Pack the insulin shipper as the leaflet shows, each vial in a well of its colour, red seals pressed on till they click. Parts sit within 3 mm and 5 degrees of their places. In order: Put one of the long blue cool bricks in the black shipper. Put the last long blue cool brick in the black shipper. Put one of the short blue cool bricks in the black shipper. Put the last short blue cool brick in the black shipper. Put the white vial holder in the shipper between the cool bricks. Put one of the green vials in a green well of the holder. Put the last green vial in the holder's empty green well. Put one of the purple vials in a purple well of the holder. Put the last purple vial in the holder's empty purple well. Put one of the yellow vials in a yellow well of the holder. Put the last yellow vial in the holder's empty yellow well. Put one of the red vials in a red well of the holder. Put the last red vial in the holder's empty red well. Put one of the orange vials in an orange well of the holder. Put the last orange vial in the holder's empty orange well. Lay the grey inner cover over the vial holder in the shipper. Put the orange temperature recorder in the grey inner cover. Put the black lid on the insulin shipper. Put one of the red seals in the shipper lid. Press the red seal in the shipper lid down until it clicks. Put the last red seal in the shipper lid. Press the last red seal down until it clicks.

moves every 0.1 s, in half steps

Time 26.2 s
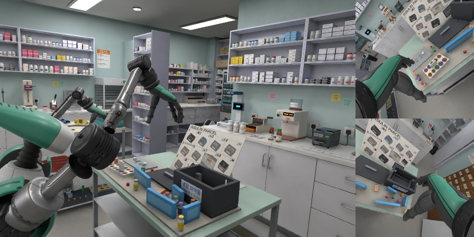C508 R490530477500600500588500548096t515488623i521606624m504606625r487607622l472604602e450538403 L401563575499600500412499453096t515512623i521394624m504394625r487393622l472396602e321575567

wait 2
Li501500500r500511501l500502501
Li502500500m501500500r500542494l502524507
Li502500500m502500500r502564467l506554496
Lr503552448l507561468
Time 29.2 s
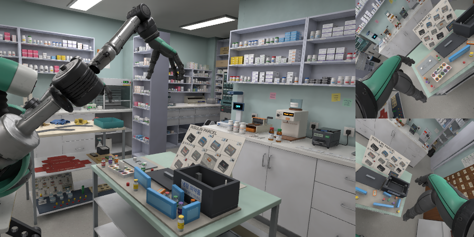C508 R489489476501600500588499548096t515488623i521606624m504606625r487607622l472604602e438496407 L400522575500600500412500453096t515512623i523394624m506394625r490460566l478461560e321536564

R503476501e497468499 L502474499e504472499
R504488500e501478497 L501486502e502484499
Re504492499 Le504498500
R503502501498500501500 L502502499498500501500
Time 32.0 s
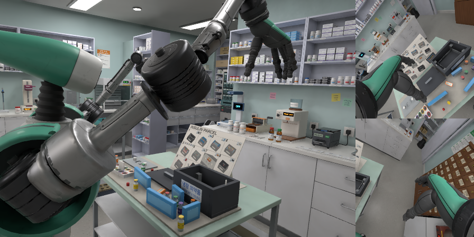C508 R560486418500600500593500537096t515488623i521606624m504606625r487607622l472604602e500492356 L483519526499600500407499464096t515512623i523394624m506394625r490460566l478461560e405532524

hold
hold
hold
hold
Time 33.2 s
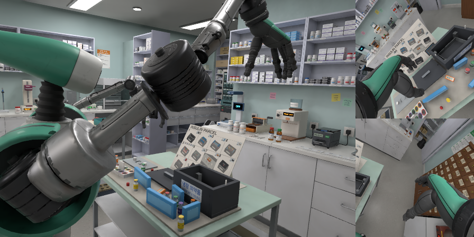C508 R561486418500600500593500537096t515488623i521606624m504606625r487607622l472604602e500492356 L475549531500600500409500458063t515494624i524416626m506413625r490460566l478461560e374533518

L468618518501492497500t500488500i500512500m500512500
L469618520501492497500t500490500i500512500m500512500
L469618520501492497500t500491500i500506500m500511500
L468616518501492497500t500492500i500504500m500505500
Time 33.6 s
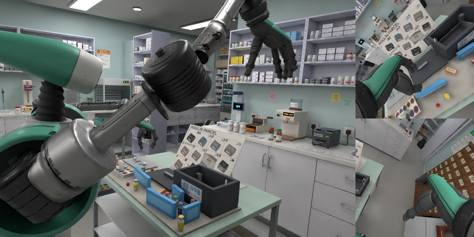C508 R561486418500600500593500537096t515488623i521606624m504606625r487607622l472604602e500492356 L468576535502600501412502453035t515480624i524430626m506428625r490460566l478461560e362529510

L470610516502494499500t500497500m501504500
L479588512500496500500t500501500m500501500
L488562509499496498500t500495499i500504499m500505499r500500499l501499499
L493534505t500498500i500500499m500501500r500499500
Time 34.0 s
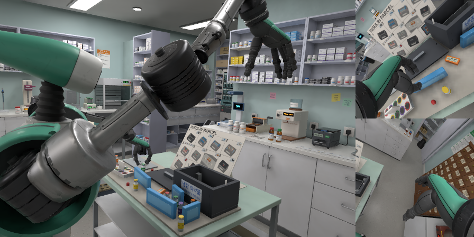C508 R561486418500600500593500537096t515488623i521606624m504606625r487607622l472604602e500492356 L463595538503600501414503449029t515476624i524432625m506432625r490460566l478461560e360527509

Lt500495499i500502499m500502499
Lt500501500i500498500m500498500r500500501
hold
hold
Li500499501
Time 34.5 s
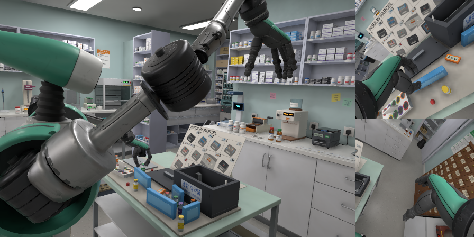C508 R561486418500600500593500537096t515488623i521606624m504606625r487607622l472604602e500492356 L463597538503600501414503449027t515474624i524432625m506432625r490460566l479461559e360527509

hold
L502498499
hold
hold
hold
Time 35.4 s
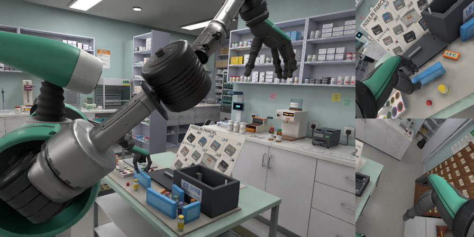C508 R561486418500600500593500537096t515488623i521606624m504606625r487607622l472604602e500492356 L463605537503600501414503449028t515475624i524431626m506432625r490460566l479461559e361529510

L498516501
hold
L499500498
hold
Lt500498501i500504500m500502501
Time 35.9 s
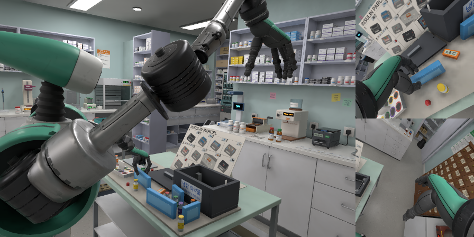C508 R561486418500600500593500537096t515488623i521606624m504606625r487607622l472604602e500492356 L463607537503600501414503449028t515475624i524431626m506432625r490460566l479461559e362529511

Lt500493501i500510500m500507501
Lt500489500i500506499m500511500
Lt500494500i500507500m500506500
Lt500498499i500503499m500501499
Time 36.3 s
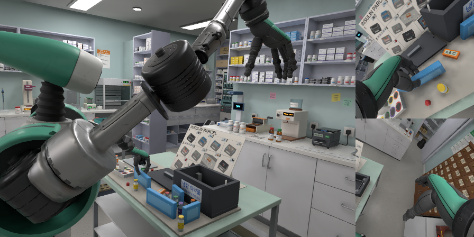C508 R561486418500600500593500537096t515488623i521606624m504606625r487607622l472604602e500492356 L463607537503600501414503449015t515469625i524438626m506439626r490460566l479461559e362529511

Lt501491497i499507498m500504497r500500498
Lt502482494i498510497m500508496r500500497l500500497
Lt503476491i498512496m499510496
Lr500500497
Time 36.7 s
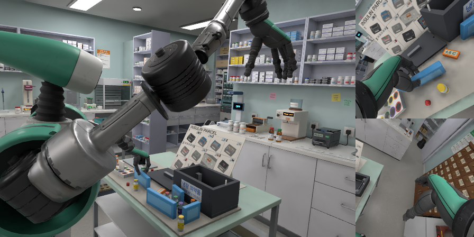C508 R561486418500600500593500537096t515488623i521606624m504606625r487607622l472604602e500492356 L463607537503600501414503449013t515468624i524440626m506439625r490460564l479460557e362529511

Lm499510496r500500497l501499498
L500496500l501499498
L500482500i497512496r500500497l501499498
L500462500l500500498
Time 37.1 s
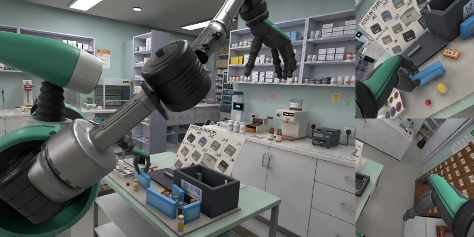C508 R561486418500600500593500537096t515488623i521606624m504606625r487607622l472604602e500492356 L463606538503600501414503449012t515467624i524440626m506439625r490460561l479459555e362529510

L502426499r500499497l500500498
L509392495
L535384480504500499500t502478492i498513495r500499498l500499498e507506506
L567394468505498496500e537524531
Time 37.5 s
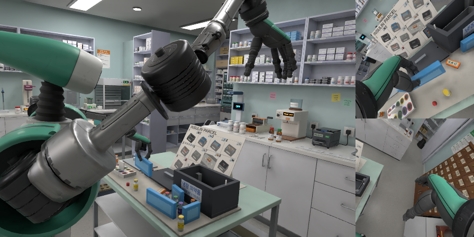C508 R561486418500600500593500537096t515488623i521606624m504606625r487607622l472604602e500492356 L466586536504600502414504449012t515467624i523440626m506439625r490459558l479459552e360528509

L595418457507496495500r500499498e573534551
L612442451509496495500
L619460446510496492500
L622468443510496492500r499499499
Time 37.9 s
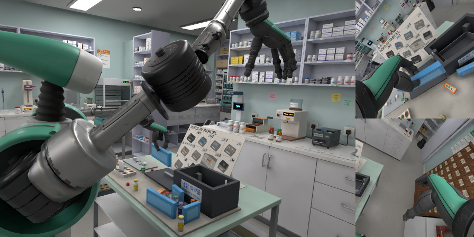C508 R561486418500600500593500537096t515488623i521606624m504606625r487607622l472604602e500492356 L490572526507599508416511447012t515467624i523440626m506439625r490458556l478458551e381536521

L622474443510496492500
L622476443510496492500e645536511
L624478442509496490500
L623486440512496491500
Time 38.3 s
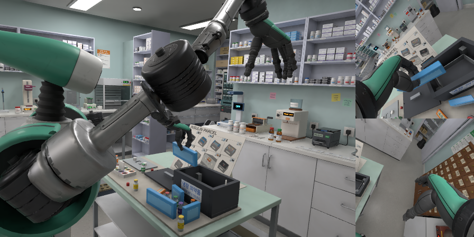C508 R561486418500600500593500537096t515488623i521606624m504606625r487607622l472604602e500492356 L517567515512598515419519445012t515467624i523440626m506439625r490458556l478458551e412545524

L621502441512498491500
L614518446510498492500
L579536461508498493500
L543546479
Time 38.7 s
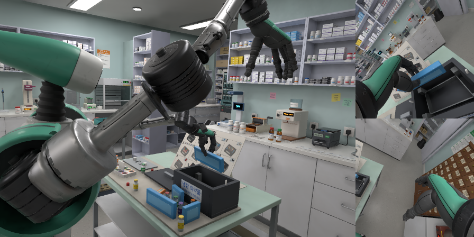C508 R561486418500600500593500537096t515488623i521606624m504606625r487607622l472604602e500492356 L540570504516596522421526445012t515467624i523440626m506439625r490458556l478458551e436549516

L515532494
L502512499
hold
hold
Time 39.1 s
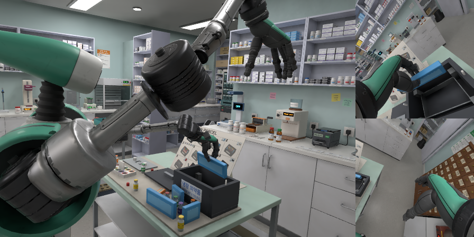C508 R561486418500600500593500537096t515488623i521606624m504606625r487607622l472604602e500492356 L542575503517596523421528445012t515467624i523440626m506439625r490458556l478458551e438551515

L501520502503500497500e494502502
L503542503506500493500e489510504
L504552505508500493500
L501548504507500491500
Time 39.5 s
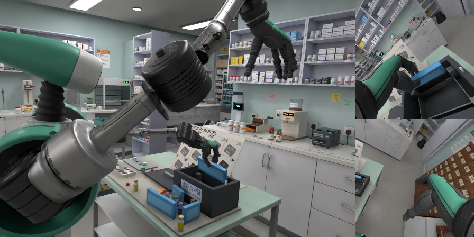C508 R561486418500600500593500537096t515488623i521606624m504606625r487607622l472604602e500492356 L543583504521594526422532446012t515467624i523440626m506439625r490458556l478458551e436554516

L504530499505500492500
L504512494502500495500
L499510496497500493500
L493518503494500489500
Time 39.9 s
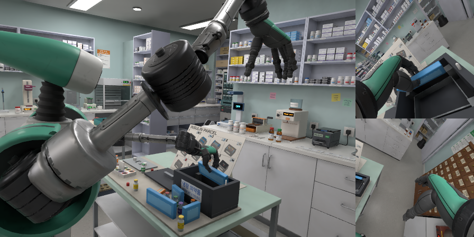C508 R561486418500600500593500537096t515488623i521606624m504606625r487607622l472604602e500492356 L544588504526592528424537446012t515467624i523440626m506439625r490458556l478458551e435556516

L492524507494500489500
L494526507495500491500
L497522503
L499514503
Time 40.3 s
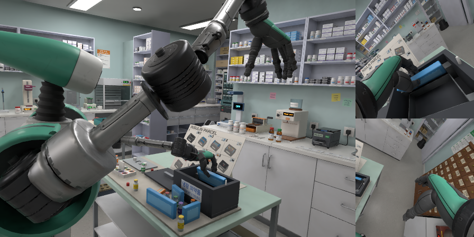C508 R561486418500600500593500537096t515488623i521606624m504606625r487607622l472604602e500492356 L543593505532592524427540445012t515467624i523440626m506439625r490458556l478458551e431559517

L501510502
L500508500
hold
L498500501
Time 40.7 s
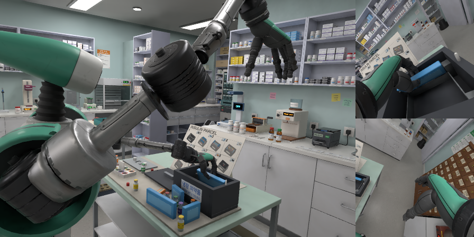C508 R561486418500600500593500537096t515488623i521606624m504606625r487607622l472604602e500492356 L543595505531592524426540445012t515467624i523440626m506439625r490458556l478458551e431560516

hold
hold
L499498498503500497500t502483495i499510497m500507497r500499500
L499496498505500492500t501494499i500503499m500503499r500499500
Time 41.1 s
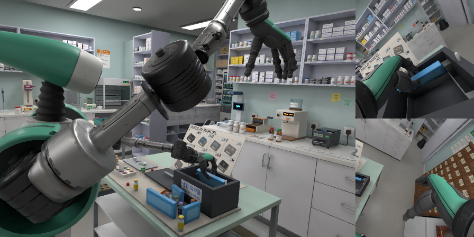C508 R561486418500600500593500537096t515488623i521606624m504606625r487607622l472604602e500492356 L543595505532591525427541445012t515467624i523440626m506439625r490458556l478458551e431560516

L497496499508502488500t500501500i500499500m500499500r500501500
L497496499511502485500i499498500r500501500
L503494501516500479500t500501500i499498500m500498500
L506494504519500476500t500501500i500498500m500497500e495508498
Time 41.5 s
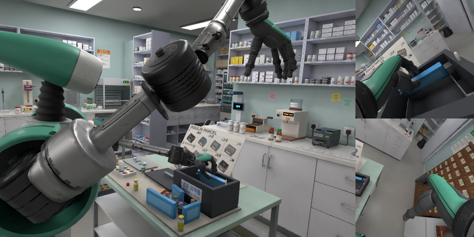C508 R561486418500600500593500537096t515488623i521606624m504606625r487607622l472604602e500492356 L543594506543584532432554450016t515469625i523438626m506438625r490458556l478458551e429562516

L505498502513500484500t500502500i500497500r500501502l500501501
L503500501504500494500r500501504l501503503
Ll500502505
Lr500501506l500501503
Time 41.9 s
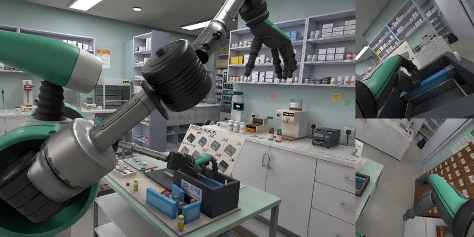C508 R561486418500600500593500537096t515488623i521606624m504606625r487607622l472604602e500492356 L544594506549579537436561453021t514471625i523435626m506435625r490459560l479461554e429563516

Li501500500l500500502
Lr500500504l501500502
L497498499r500500502
Lr500500502l501500502
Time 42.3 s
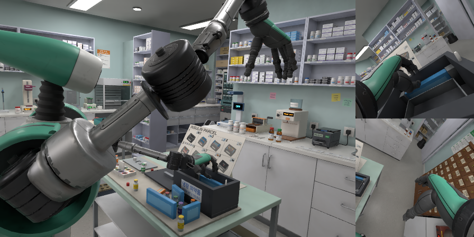C508 R561486418500600500593500537096t515488623i521606624m504606625r487607622l472604602e500492356 L544594506549579537436561453021t515471625i524435626m506435625r490460565l479461557e428563516

Ll500500502
hold
hold
L497470499492500512500
L486442492481500524500
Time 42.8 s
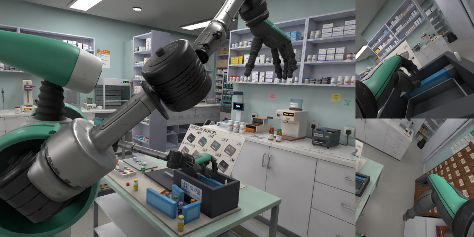C508 R561486418500600500593500537096t515488623i521606624m504606625r487607622l472604602e500492356 L544592506546582535434558452021t515471625i524435626m506435625r490460566l478461559e429561517

L449442472477498530500
L407462452478496532500e475466518
L386480443478494532500e468472518
L381496440476492533500e471482513
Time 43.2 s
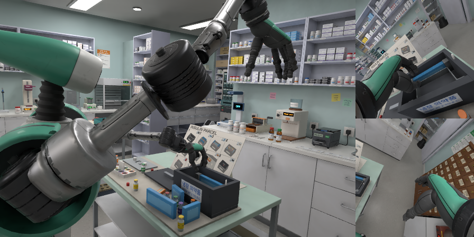C508 R561486418500600500593500537096t515488623i521606624m504606625r487607622l472604602e500492356 L526583496526594521425533442021t515471625i524435626m506435626r490460566l478461559e424554520

L381506440474492533500e468488512
L382514442473492531500e466488511
L385530445473492531500
L395546450476492528500
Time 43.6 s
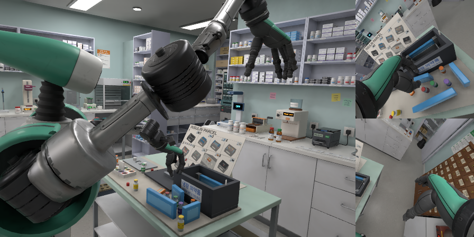C508 R561486418500600500593500537096t515488623i521606624m504606625r487607622l472604602e500492356 L500587483503600502425504434021t515471625i524435626m506435626r490460566l478461559e416552523

L426554464484494521500
L461554481490496512500
L485536493
L497514497499500503500
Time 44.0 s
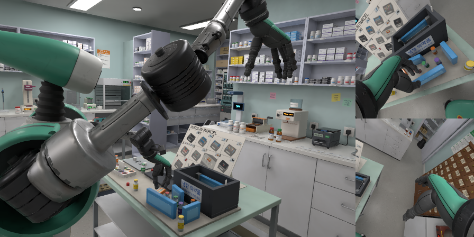C508 R561486418500600500593500537096t515488623i521606624m504606625r487607622l472604602e500492356 L489597477493600494427491432021t515471625i524435626m506435626r490460566l478461559e412554523

hold
hold
L502526499t500502500i500498500m501498500
L504552499t500504500i500497500m501496500
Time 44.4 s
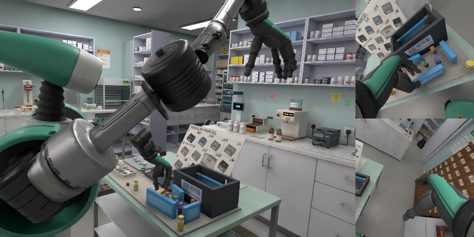C508 R561486418500600500593500537096t515488623i521606624m504606625r487607622l472604602e500492356 L489599477493600494427491433021t514471625i524435626m506435625r490460566l478461559e412555522

L502550499m500497500
L501534502
L498518501
hold
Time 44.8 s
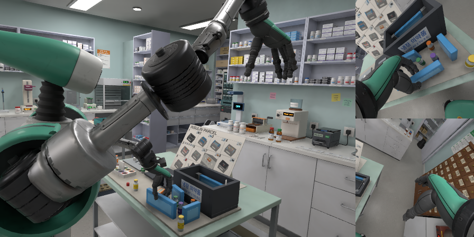C508 R561486418500600500593500537096t515488623i521606624m504606625r487607622l472604602e500492356 L489607477492600494427490433028t514475625i524432626m506432626r490460566l478461559e411558522

L500498500
hold
hold
R500500500
Lt501493500i500507500m500506500
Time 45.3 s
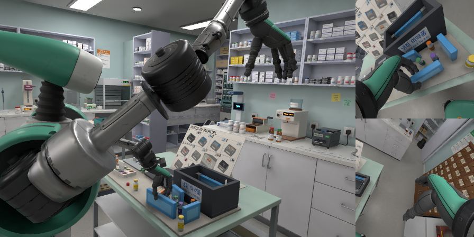C508 R561486418500600500593500537096t515488623i521606624m504606625r487607622l472604602e500492356 L489607477493600494427490433027t514475625i524432626m506432626r490460566l478461559e411558522

Lm500511500
Li500507500m500506500
Lt500495500i499502500m500506500
Lt500494498i499504498m500502498
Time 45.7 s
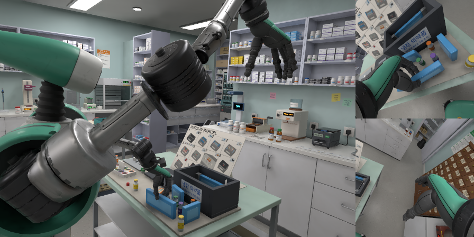C508 R561486418500600500593500537096t515488623i521606624m504606625r487607622l472604602e500492356 L489607477493600494427491433015t515469625i524439626m506439626r490460566l478461559e411558522

Lt501486495i498508497m500507496r500499498l501500498
Lt502478492i498512496m500510495r500500497
Lt502478492m499511495l501499497
Lt502478492i498512496m499511495r500500497
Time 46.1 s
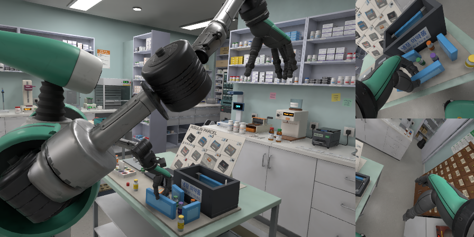C508 R561486418500600500593500537096t515488623i521606624m504606625r487607622l472604602e500492356 L489607477493600494427490433013t515468624i523440626m506440625r490460563l479460556e411558522

Lr500500497l501500498
L500490500r500500497l500500498
L500476500r500500497l500500498
L503450501
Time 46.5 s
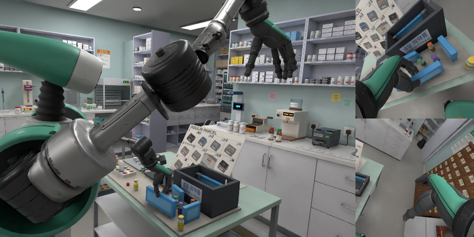C508 R561486418500600500593500537096t515488623i521606624m504606625r487607622l472604602e500492356 L490604477493600494427490433012t515468624i523440626m506440625r490460560l479460554e412557522

L508420503r500499497l500499498e517472504
L525400510499502503500e534468500
L548398518497504508500e550474496
L568408526496504512500r500499499l500499499e565478490
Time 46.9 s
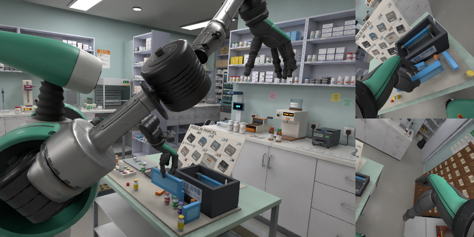C508 R561486418500600500593500537096t515488623i521606624m504606625r487607622l472604602e500492356 L497584480489599493426487434012t515468624i523440626m506440625r490459557l478459552e418552522

L584424534494506513500
L594436539494506513500
L599446541497506514500r499499499
L601464541497506514500
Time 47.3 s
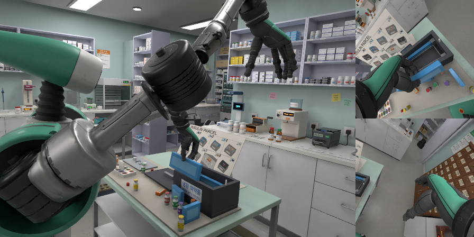C508 R561486418500600500593500537096t515488623i521606624m504606625r487607622l472604602e500492356 L517570489477597490425476438012t515468624i523440626m506440625r490458557l478458551e436547517

L602488543497506514500
L582512535498506511500
L546534521
L519534510500500500500
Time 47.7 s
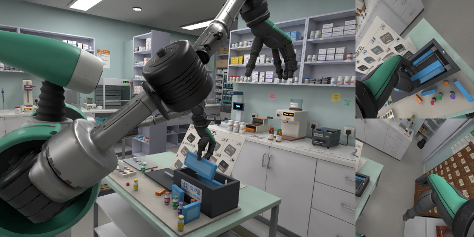C508 R561486418500600500593500537096t515488623i521606624m504606625r487607622l472604602e500492356 L531574495469595488425469441012t515468624i523440626m506440625r490458556l478458551e449545509

L504518505
L498504501
L498500501502500499500
L500500500
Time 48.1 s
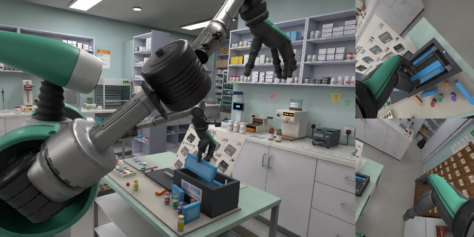C508 R561486418500600500593500537096t515488623i521606624m504606625r487607622l472604602e500492356 L532575496470595489425469441012t515468624i523440626m506440625r490458556l478458551e449546509

L499510498e495498504
L497530497498500501500
L493544498
L493550498498500501500
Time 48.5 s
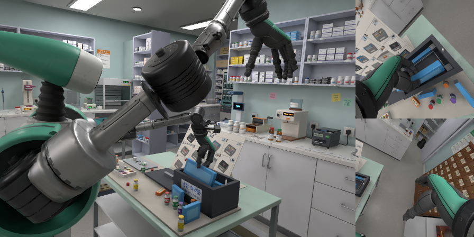C508 R561486418500600500593500537096t515488623i521606624m504606625r487607622l472604602e500492356 L531583495469594488425468441012t515468624i523440626m506440625r490458556l478458551e447548510

L497538497498500501500
L502518493496500501500
L503508497494500500500
L499514503489500498500
